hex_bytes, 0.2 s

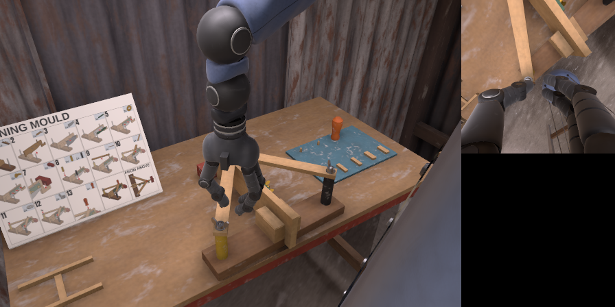R -11 572 614, 1 100 1, 97 0 -26, 16, tips 0 -20 176, 15 19 178, -15 18 178. Base. Camera 1593, -2 59 81, 100 3 0

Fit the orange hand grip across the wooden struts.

74774C8D58118065D3E5D8008008008008008008008008007FF7FE7FD
